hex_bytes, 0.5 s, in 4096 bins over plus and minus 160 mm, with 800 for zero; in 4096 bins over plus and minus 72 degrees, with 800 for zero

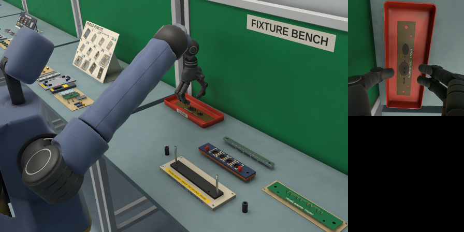R 44 857 1695, 0 100 1, -82 1 -57, 53, tips 0 -38 163, 15 38 164, -15 38 164. Base. Camera 927, -3 49 87, 100 5 0

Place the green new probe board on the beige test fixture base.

9B483D56D800800800A5D800800800800800800800800800800800800
